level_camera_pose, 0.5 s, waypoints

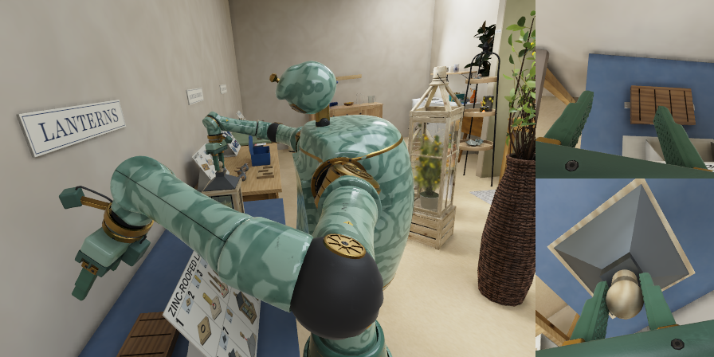R -264 367 1301, -1 100 0, -40 -1 -92, 32. L -321 288 413, -64 77 10, 17 1 98, 65. Base. Camera 689, -3 33 95, 99 10 0
R434592575499600500460499408032 L420572353436577510517501598065 B500500500

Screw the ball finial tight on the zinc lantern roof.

R434592575499600500459499409060
